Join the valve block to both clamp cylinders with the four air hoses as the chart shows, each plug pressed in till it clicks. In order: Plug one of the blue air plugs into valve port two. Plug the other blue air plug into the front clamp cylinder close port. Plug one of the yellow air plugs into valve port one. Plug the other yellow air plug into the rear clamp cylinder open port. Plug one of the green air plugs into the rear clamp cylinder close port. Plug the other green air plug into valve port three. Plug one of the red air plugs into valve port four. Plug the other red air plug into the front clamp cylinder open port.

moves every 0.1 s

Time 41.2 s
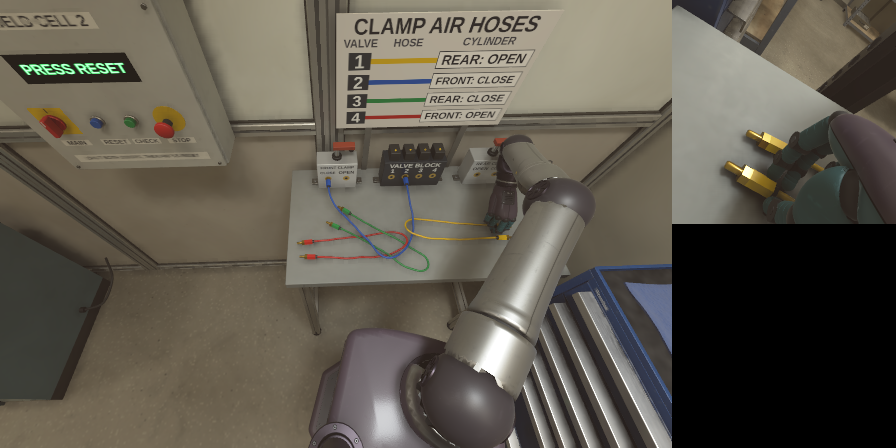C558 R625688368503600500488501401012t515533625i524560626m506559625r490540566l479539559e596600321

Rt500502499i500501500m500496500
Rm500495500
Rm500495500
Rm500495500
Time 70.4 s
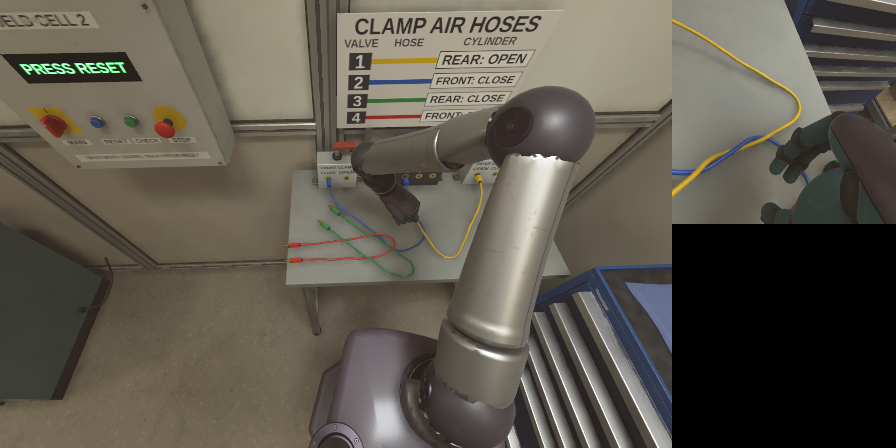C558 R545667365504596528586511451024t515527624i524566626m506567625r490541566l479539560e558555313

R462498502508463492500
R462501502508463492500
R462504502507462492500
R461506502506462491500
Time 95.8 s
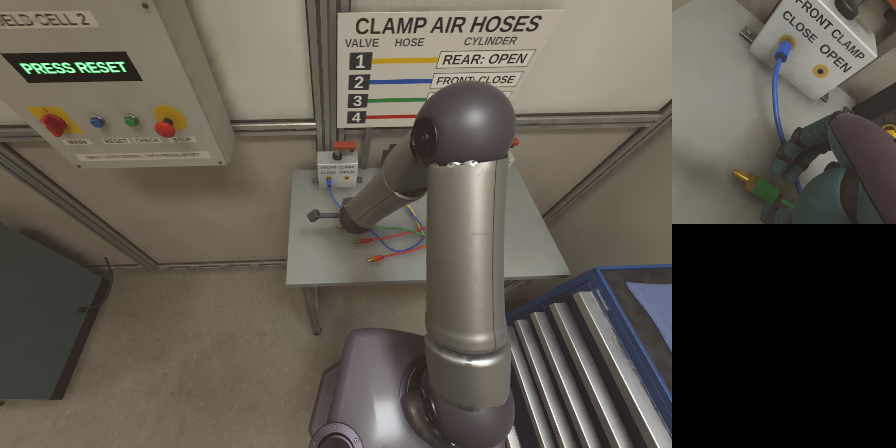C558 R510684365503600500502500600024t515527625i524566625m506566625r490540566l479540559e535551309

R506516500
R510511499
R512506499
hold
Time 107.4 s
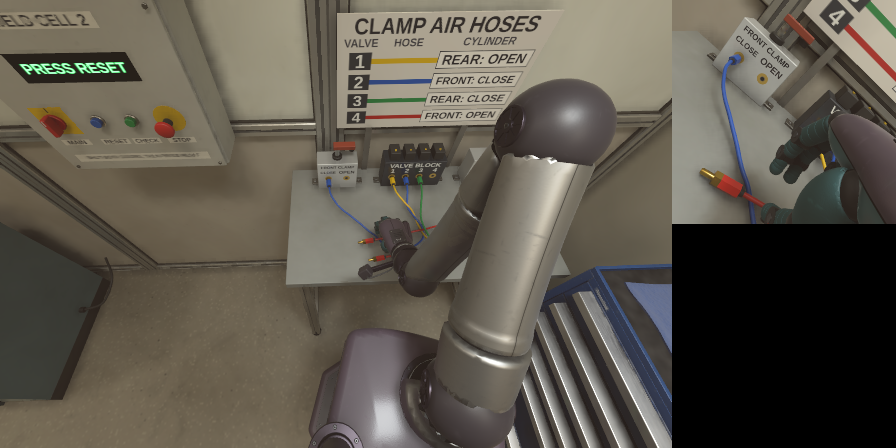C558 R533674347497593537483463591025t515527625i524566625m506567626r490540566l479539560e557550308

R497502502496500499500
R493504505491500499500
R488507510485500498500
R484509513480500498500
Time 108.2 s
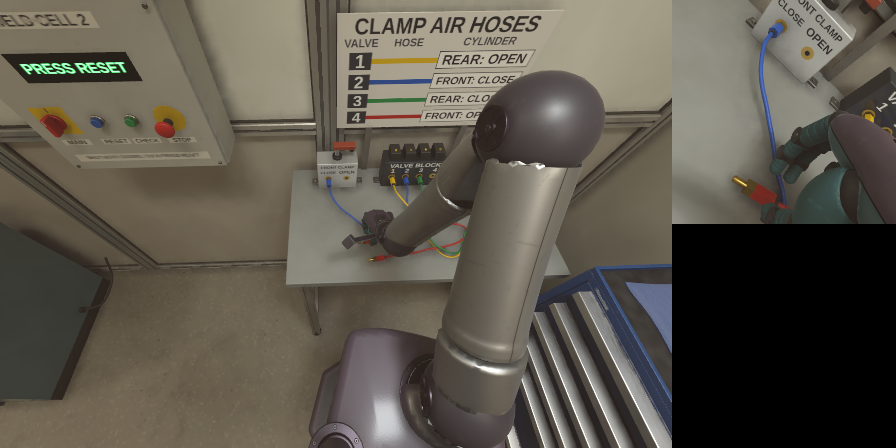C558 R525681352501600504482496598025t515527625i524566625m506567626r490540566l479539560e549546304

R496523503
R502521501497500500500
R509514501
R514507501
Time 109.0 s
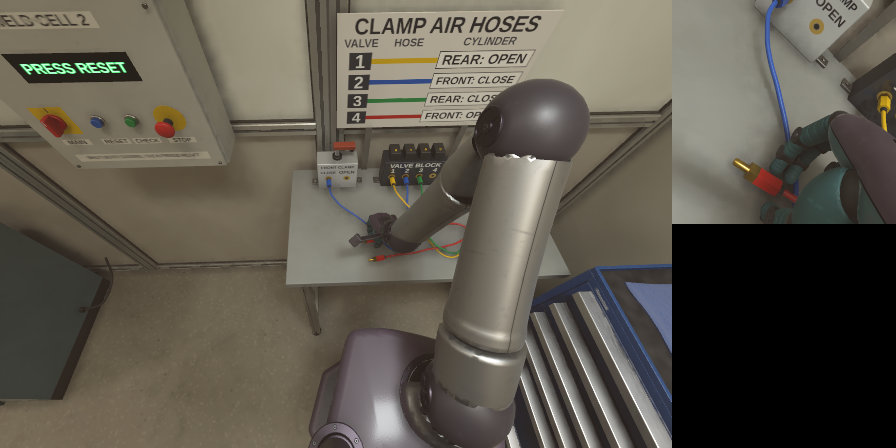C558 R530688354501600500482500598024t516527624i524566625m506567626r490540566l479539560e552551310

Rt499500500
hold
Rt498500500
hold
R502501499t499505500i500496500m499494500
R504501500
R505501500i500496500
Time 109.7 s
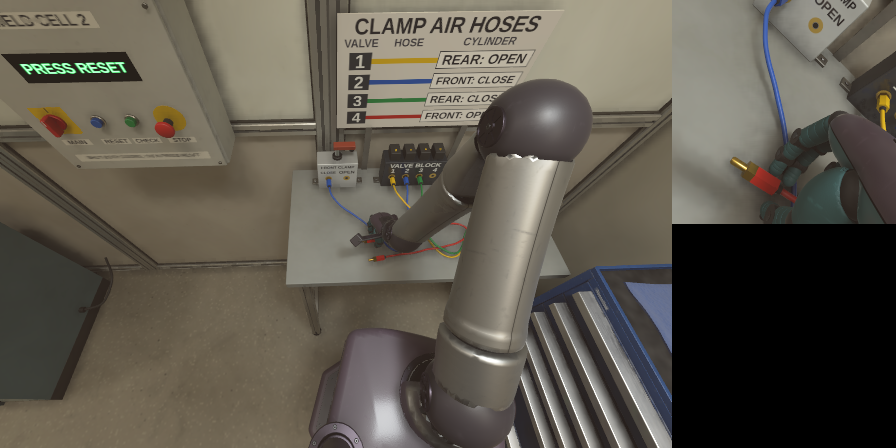C558 R531688354501600500482500598019t516529625i524563625m506562626r490540566l479539560e553551310

Rt499506500i500495500m500494500
R503501499m500494500
Rt498505500i500495500m500494500
Rt498501499i500500499m500494499
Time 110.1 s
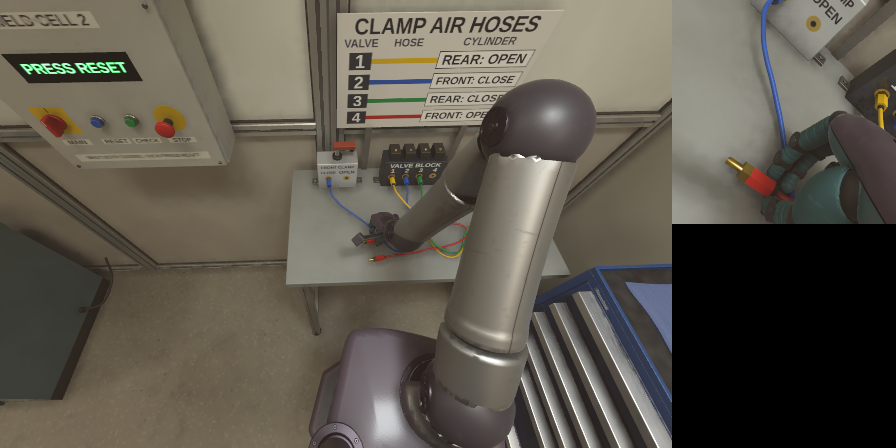C558 R532688354501600500482501598010t517533625i524560626m506556626r490540566l479539560e554551310

Ri500501500m500494499
Rm500494499
Rm500494500
R501501498m500494500
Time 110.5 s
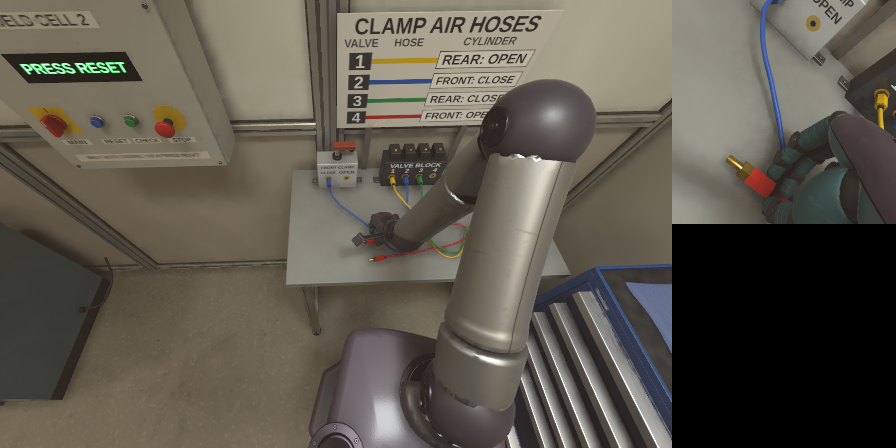C558 R532688354501600500482500598008t516532624i524560625m507551626r490540566l479539560e554551310

Rt500507498i499497499m499497498
R499498497t501515496i499493498m499495496r500500497l500500498
R496492496500500502500t501521494i498490497m499493495l501500497
R492486497500504504500r500500497
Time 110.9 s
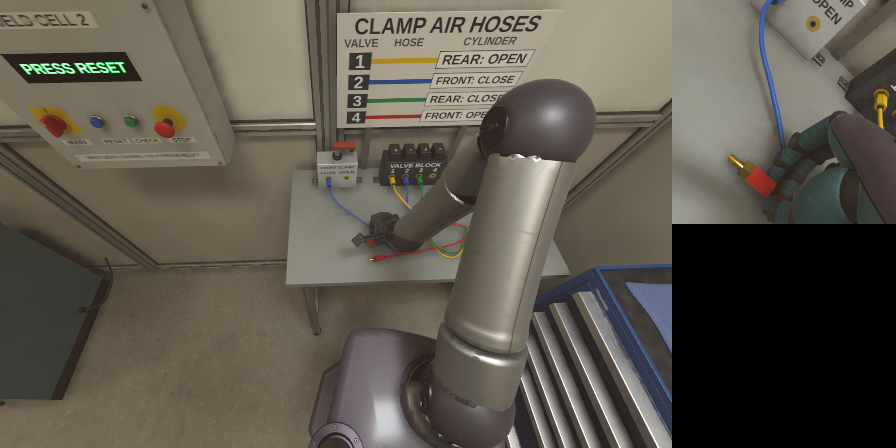C558 R531687354501600500482500598006t515534624i524558625m506550625r490540564l479539558e554551309

R489482498500512506500t501513496i499495498m499494497r500500497l501501497
R487483499500520507500t500509498i500496499m499495498r500500497
R487485500501526506500r500500497l500500498
R488487500501529505500r500500497l500500498
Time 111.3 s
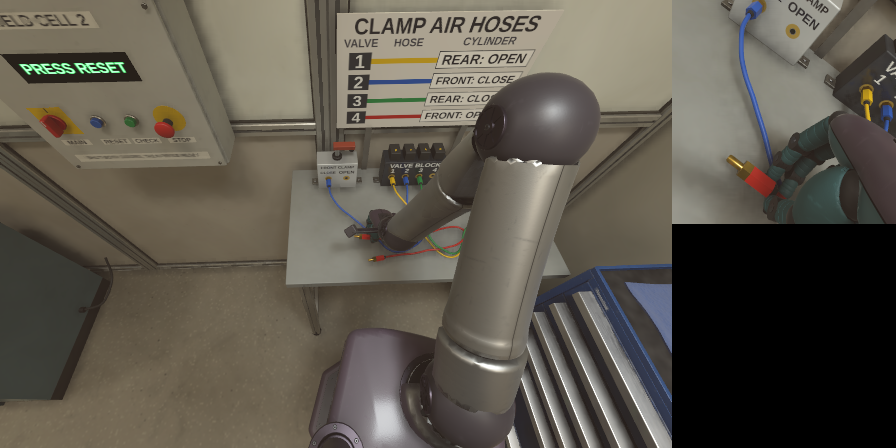C558 R527682354494600500500500600006t515534625i524559626m506551626r491540560l479540555e548547305

R489489500501530504500t501511497i499494498m499493497l500500498
R489490501501530504500t501513496i499493498m499492496r500501498l500501498
R490491502501530504500t501515495m499491496l500501498
R490491503502530504500t501517494i498492497m499491495r499501499e466498488
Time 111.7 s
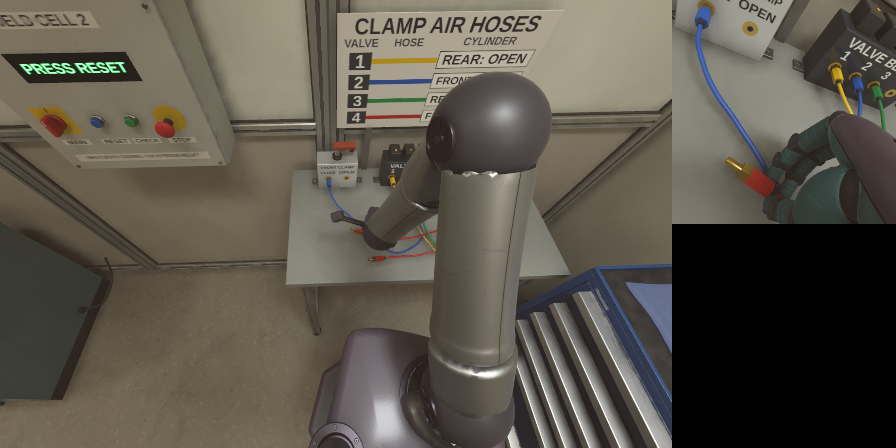C558 R524679355490599504533499594006t515534625i524558626m506551626r491540558l479540552e534545300

R491490503502530504500t501519494i498491497m499490495r499501499l500501499
R491490504503530503500t502520493m499489494l500501499
R492490504503530503500r500501499
R492491505503531503500r500502499
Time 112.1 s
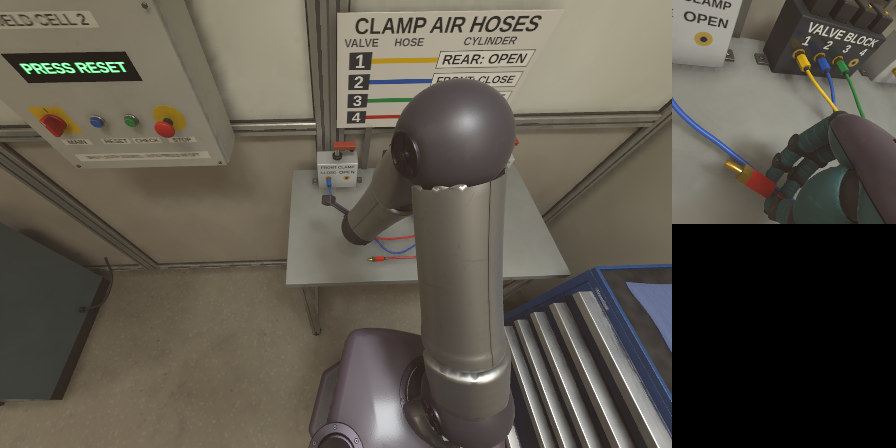C558 R521676357488599511562499578005t514534625i524557625m504551626r490541557l478542551e526544297

R493491506503532503500
R499489508504533503500
R507487510505534503500
R523484513507531502500
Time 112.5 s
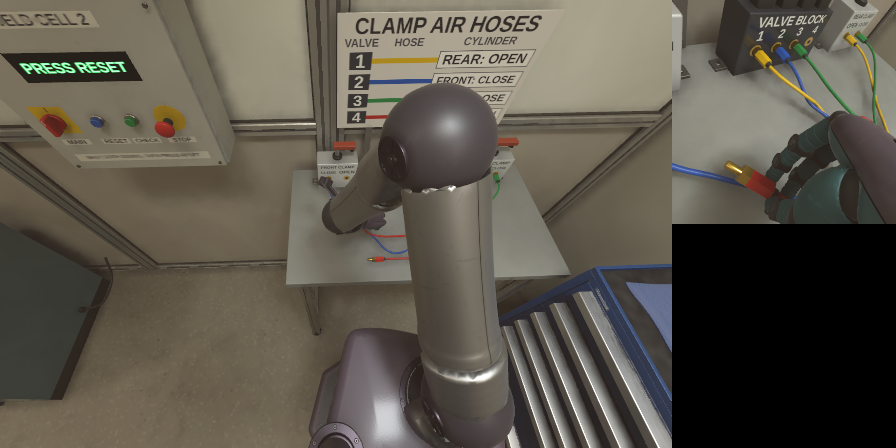C558 R520673360490597520586498551005t514534625i524557625m503551626r490543556l478542551e524545298

R542481517509524500500
R558481520509518498500
R568483521508514498500
R571488522506512499500
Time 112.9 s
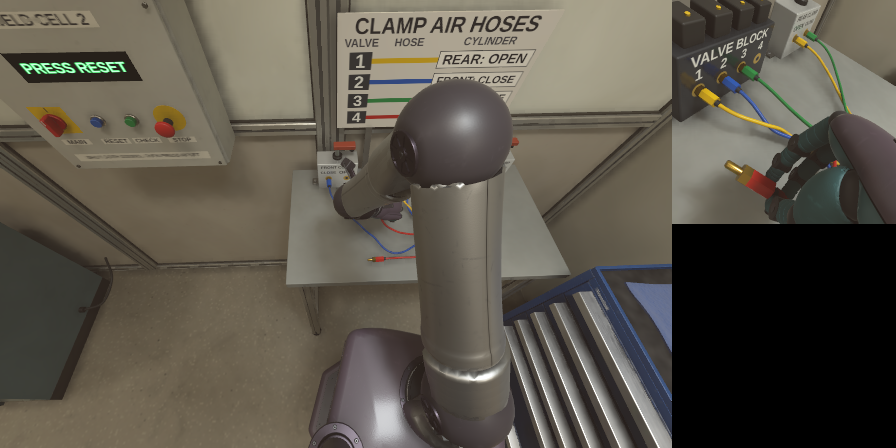C558 R535667367496595531596494528005t514534625i524557625m503551626r490543556l478542551e528545298

R573493523503511500500t503517494i498493497m502490495e519502510
R574498523500511501500t502515496i498494498m502491496
R574503524498510502500t502509497i499496498m502494497
R572507523496510502500i499496499
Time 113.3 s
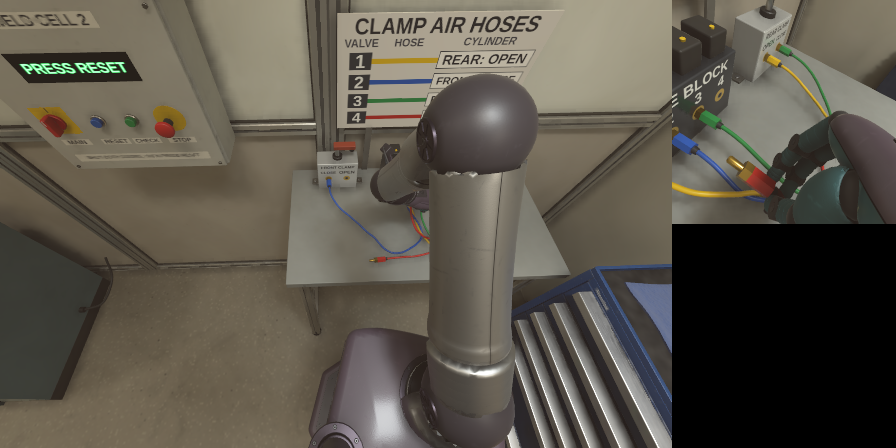C558 R559666375500595532599495516005t515534625i523557625m506551626r490543556l478542551e535546303

R569509522494509503500t501510497
R560510519494508503500t501512497i499495499m500493497
R548508515495506503500t501511497
R533506509497504502500t501510497m499494497
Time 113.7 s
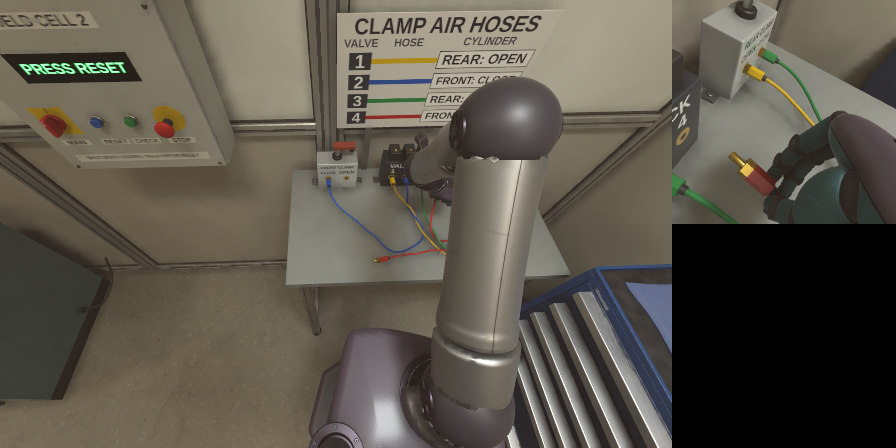C558 R578669382499597526600499507005t515534625i524558626m507550626r490543556l478542551e546551310

hold
hold
hold
hold
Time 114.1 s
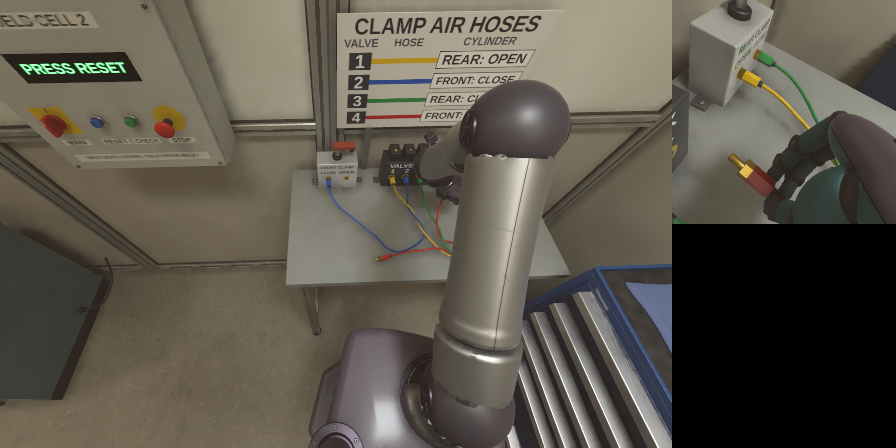C558 R583670383499597524600500505005t515534625i523558626m506550626r490543556l478542551e549552311

hold
hold
R501499499
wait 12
R501502502497499500500
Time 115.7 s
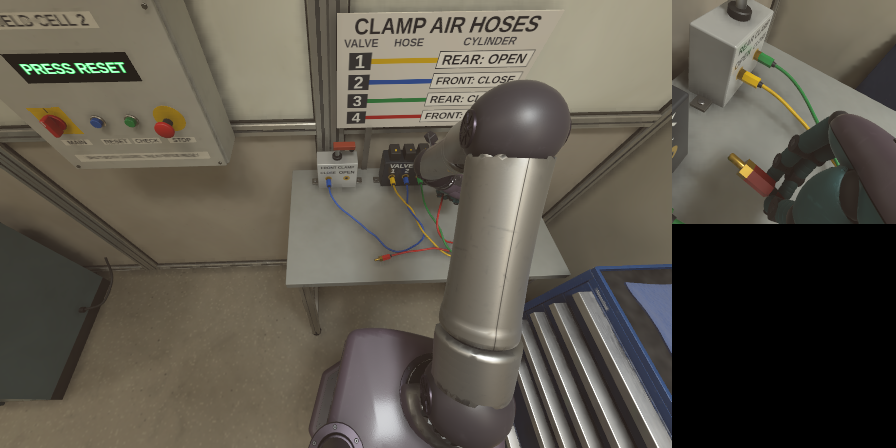C558 R583670384499597524600500505005t515534625i523558626m506550626r490543556l478542551e549552311

R501505506494497500500
R501509511491494499500
R500512515488492499500
R499514517487490499500
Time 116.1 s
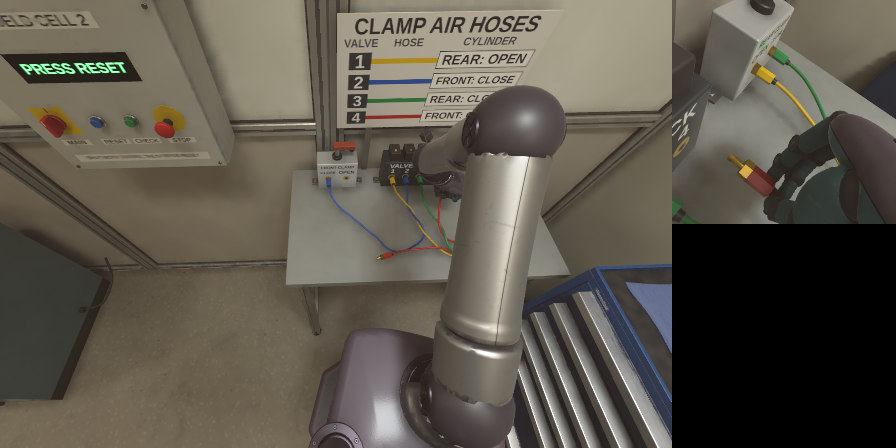C558 R583673386499599516599500511005t515533625i523558626m506550626r490543556l478542551e552556314

R500514519487491499500
R500511519490493499500
R500508518494495499500
R500504512
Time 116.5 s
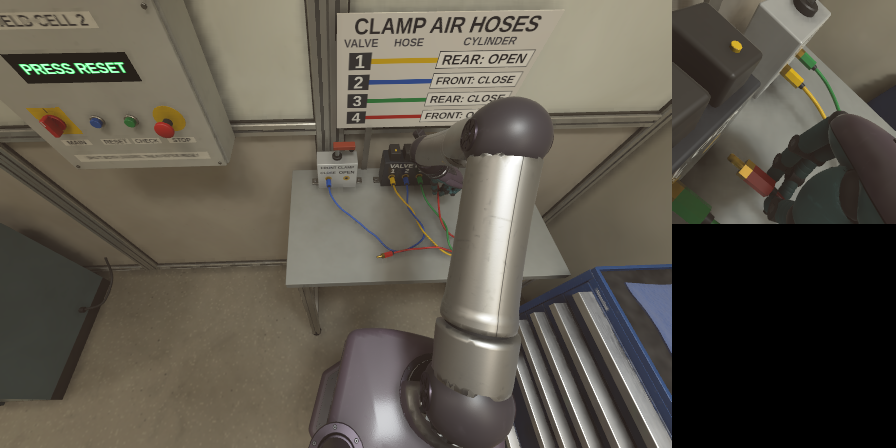C558 R583677392499600503598500519005t515533625i523558626m506550626r490543556l478542551e555563319

hold
hold
R501499500500500500500
hold
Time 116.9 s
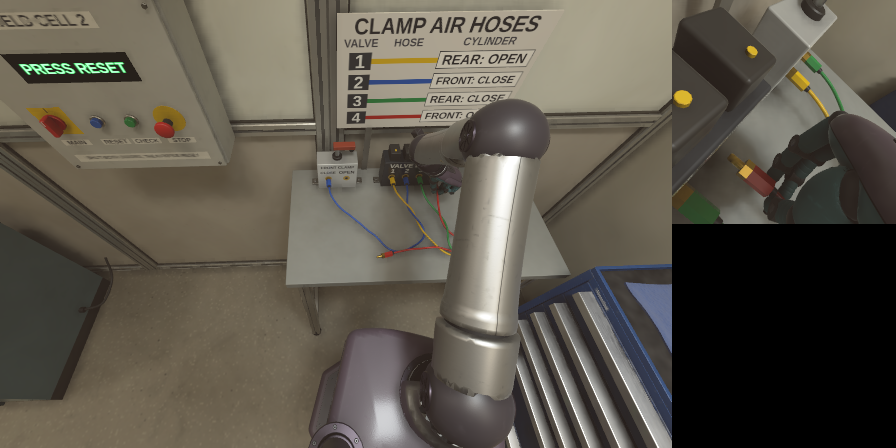C558 R582678394499600502598500520005t515533625i523558626m506550626r490543556l478542551e555564321

hold
hold
R500500501
R500500503500501500500
R500500505
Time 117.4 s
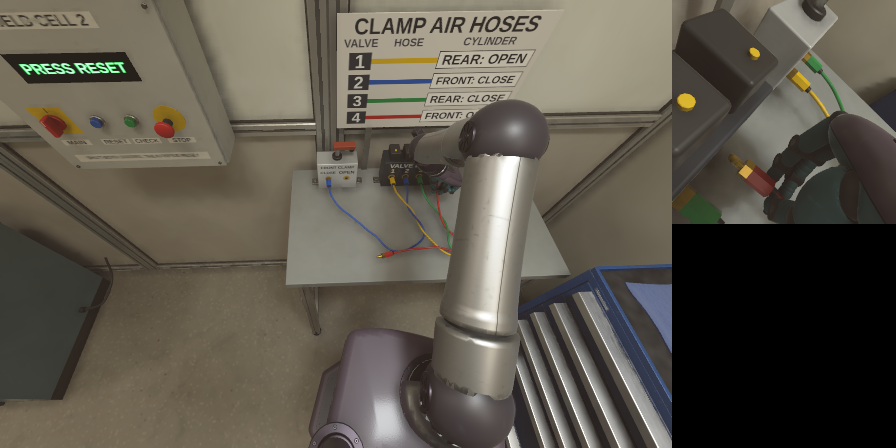C558 R582678394499600502598500520005t515533625i523558626m506550626r490543556l478542551e555565321

R500499506
R501499506
R501499506
R500499507
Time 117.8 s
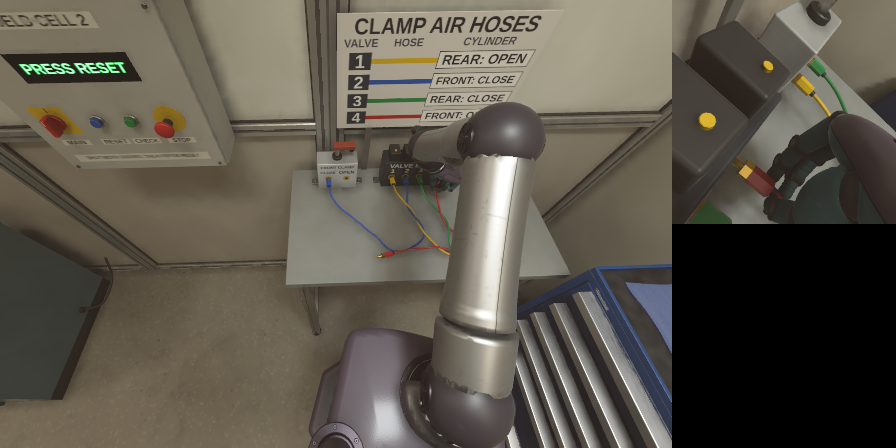C558 R582678397500600502598500519005t515533625i523558626m506550626r490543556l478542551e556566322

R500499508
R499498510501500500500e497507505
R498498512t501512497m500493497e497508505
R497497515t501514496i499494497e497509506
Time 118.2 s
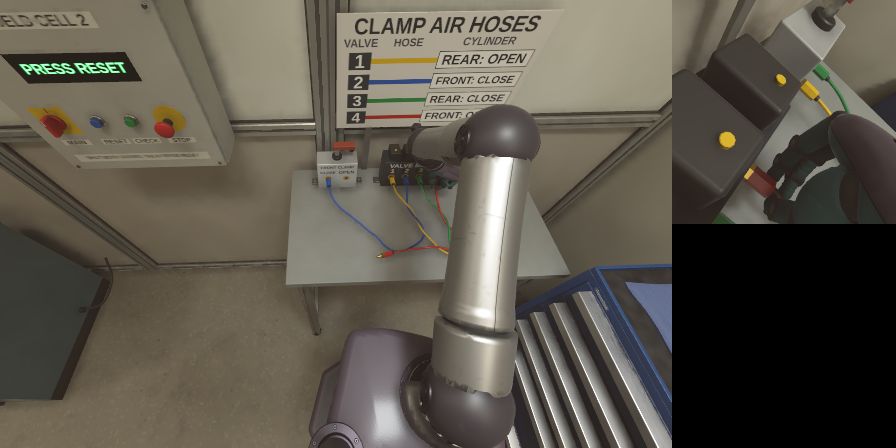C558 R582678400500600502598500519005t515533625i523557626m506550626r490543556l478542551e555568323

R498497516t501515495i499493497m499492496e499510507
R497496518t502518494i499493497m499492495
R497497519t502519494i499492497m499491495
Rt503521493i499491497
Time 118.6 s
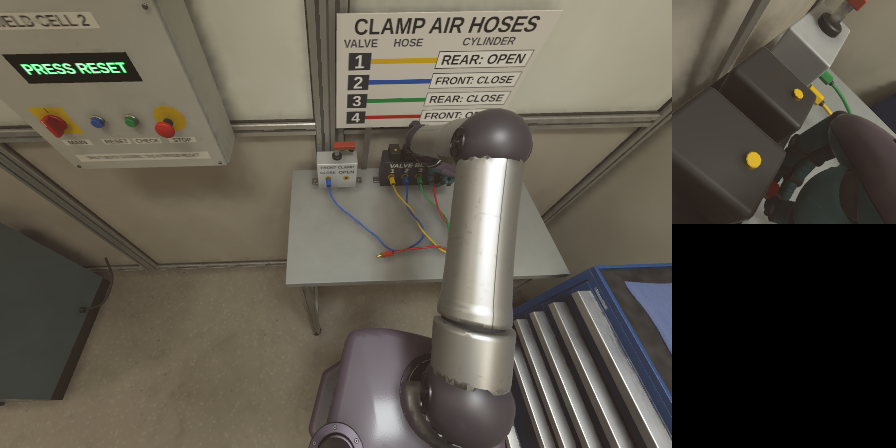C558 R582678403500600501598500519005t514533625i523556625m507549626r490543556l478542551e555571326

Rm498491495
R497497510
R497497506t503522493
R498498501
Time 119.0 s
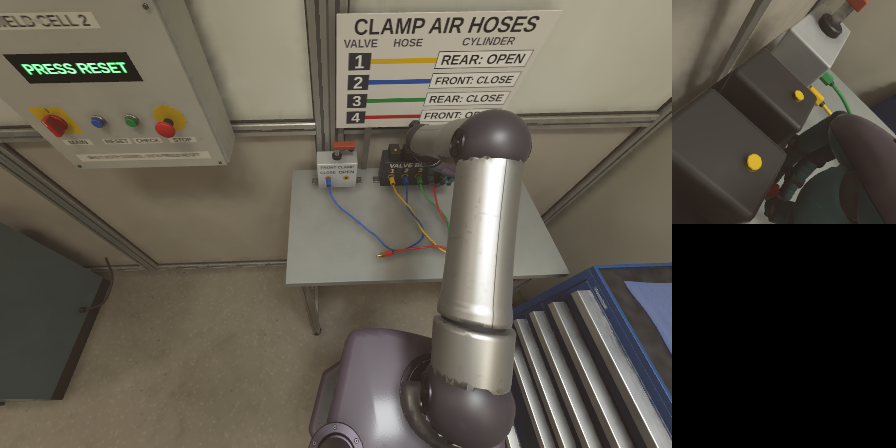C558 R582678403500600501598500519005t514533625i524556625m506549626r490543556l478542551e555571326

R499498498
R499498498
hold
hold
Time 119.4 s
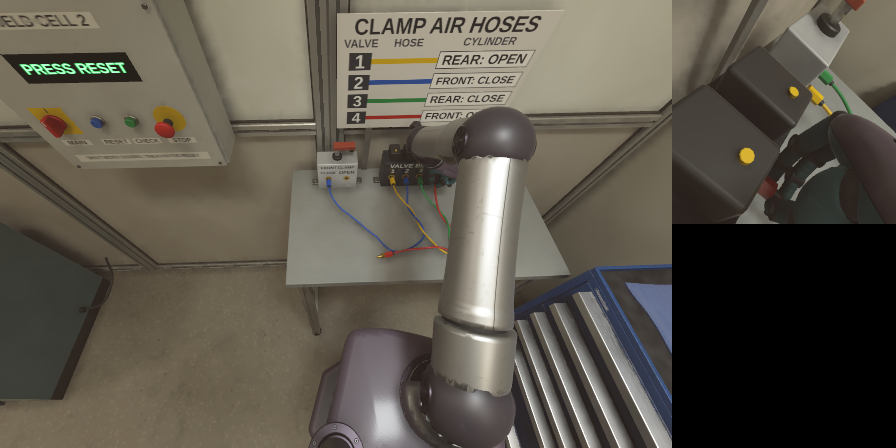C558 R582678401500600502598500519005t514533625i524557625m506549626r490543556l478542551e555569324

hold
hold
R499498502t502515495i498496498m500497496r500499502l500499501
Rt501503498i500503499m501508498r500499504l501499503
R499496502t501495499i500509500m500516499r500497507l501498507
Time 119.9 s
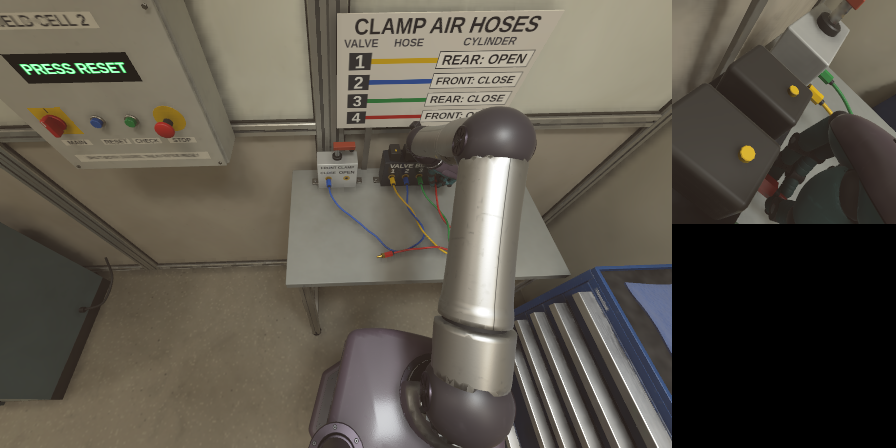C558 R582678402500600502598500519008t514534624i524559625m506554625r490542559l478541553e555569324

R500486499t501493500i500508500m500516500r500498508l500499505
R499475493500499500500t502493501i499507501m500511501r500499505
R496465481502494498500i500502500m500503500r500500502l500500502
R490460471505488496500t500499500r500500501
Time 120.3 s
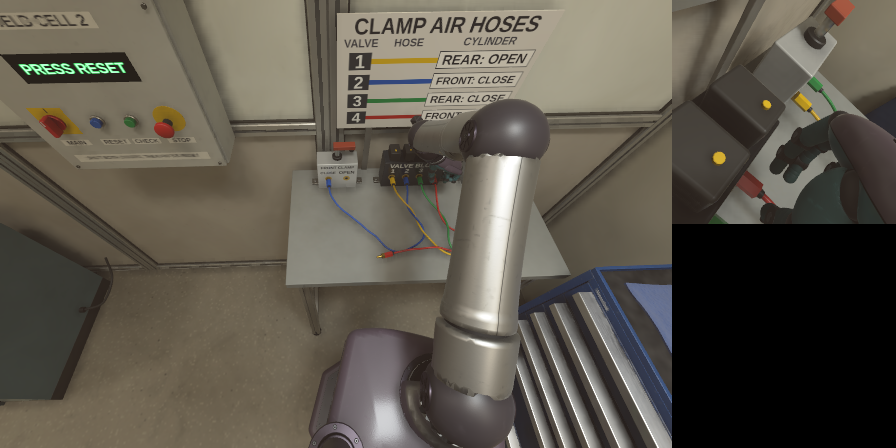C558 R581671400500600503598499521025t515527625i524567626m506567625r490540565l478540557e555564320

R484468462509479493500r500500501e477451458
R479479457511473492500l500500501e467455458
R477491457511471492500e462466464
R478497460510473493500e462476471
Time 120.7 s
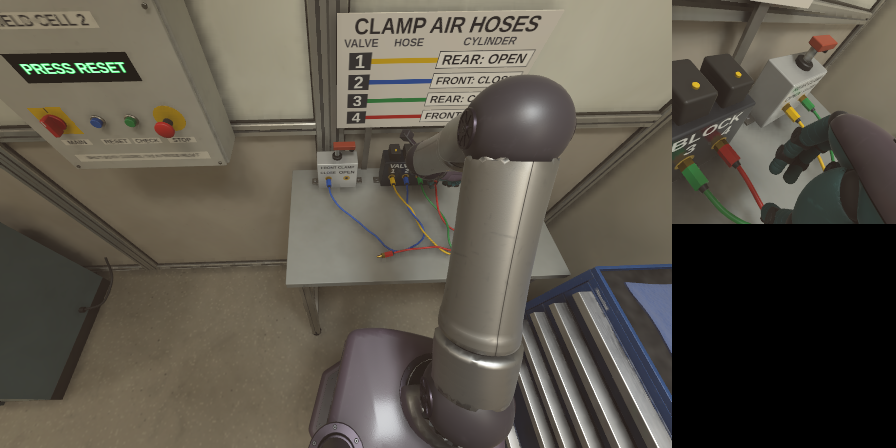C558 R575663387507598517586485548024t515527624i524566625m506566625r490540566l478540559e547549308

R479500462508475494500
R480502463507475495500
R480503463506475495500e513487483
R479505462505473494500e527489486
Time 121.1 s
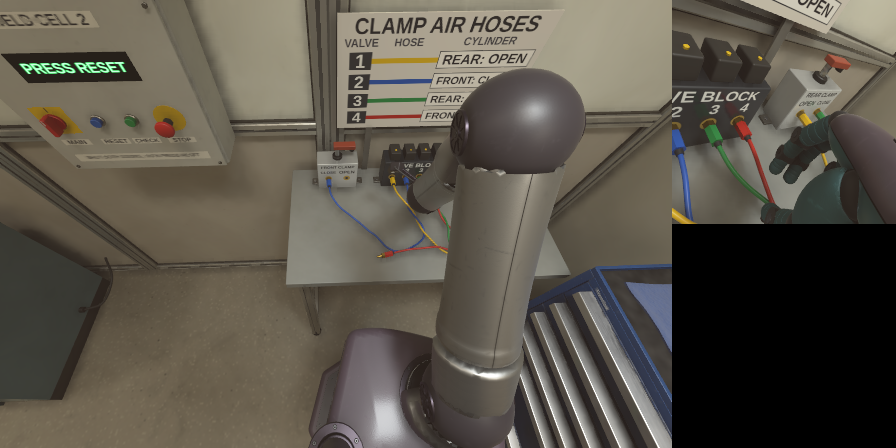C558 R569663376508596526569476568024t515527624i524566625m506566625r490540566l478540559e541544300

R476506459504469494500
R472507455504465494500
R469510452502462494500
R468512450500461494500
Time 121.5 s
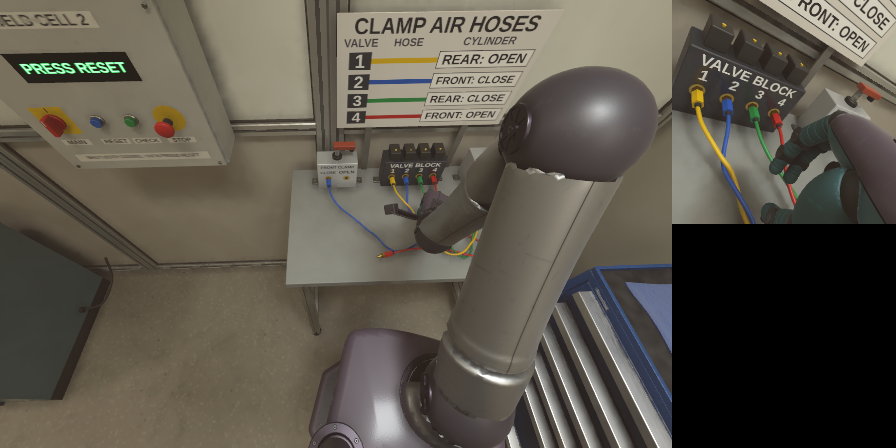C558 R561666362504595532537469588024t515527624i524566625m506566625r490540566l478540559e551541297

R468513450498461493500
R469514451497462493500
R472514454496464494500
R476514459496468494500
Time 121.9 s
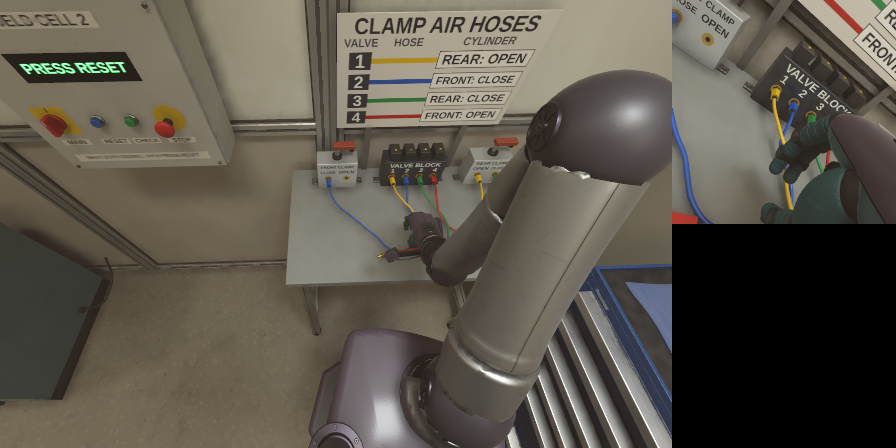C558 R552670348500595530500470595024t515527624i524566625m506566625r490540566l478540559e558542297

R481512467496474495500
R487509476497481496500
R493505486
hold
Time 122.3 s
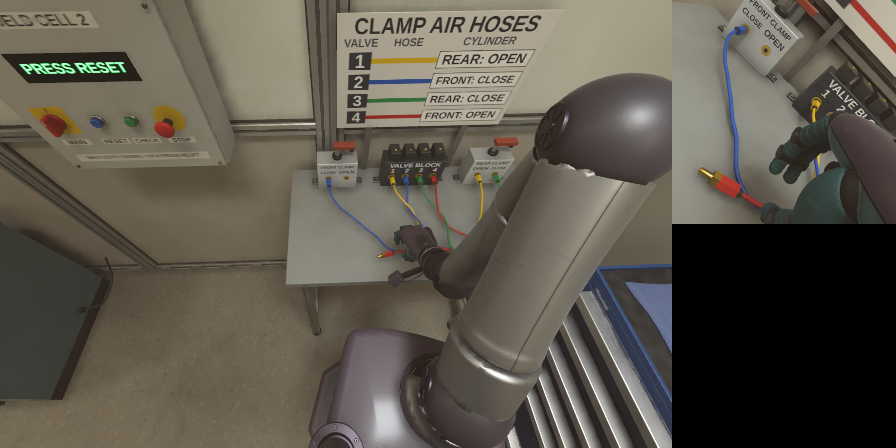C558 R547673339498597526475474593024t515527624i524566625m506566625r490540566l478540559e561543298

hold
hold
hold
R494502501496500500500
R487506504491499500500
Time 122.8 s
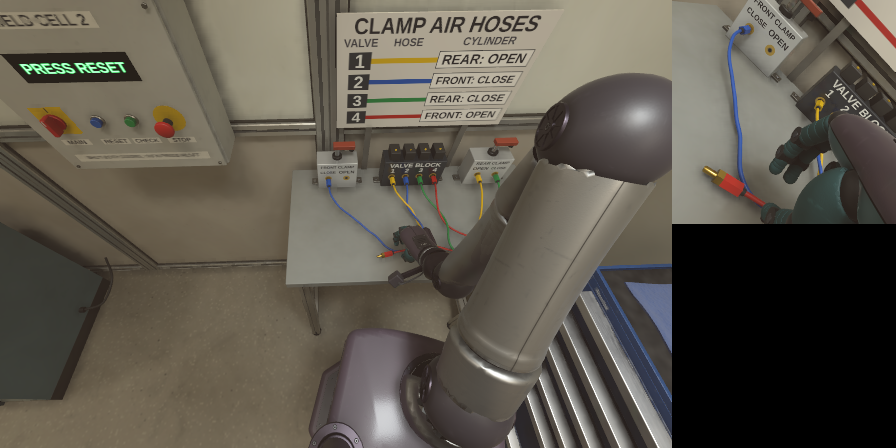C558 R546674339498597524475477594024t515527624i524566625m506566625r490540566l478540559e560543298

R479511507486499501500
R473516508482499501500
R474521508482500501500
R478525506485500500500
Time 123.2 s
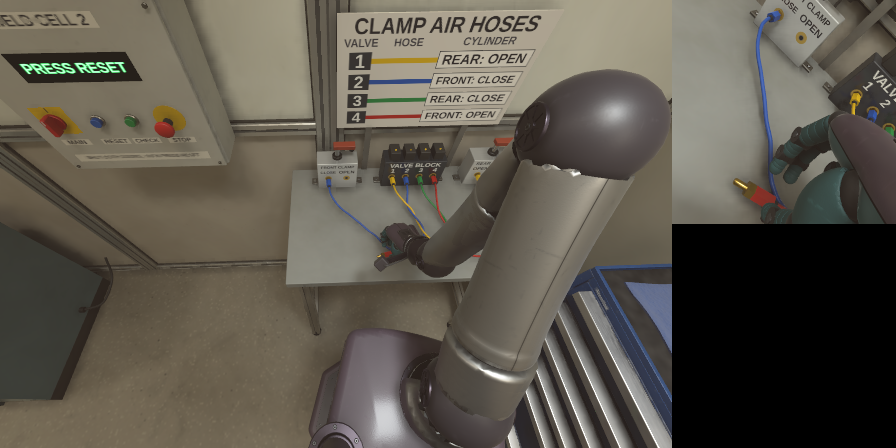C558 R538680341497600505474494596024t515527624i524566625m506566625r490540566l478540559e556543299

R487526503
R495524501
R505518501
R512510502
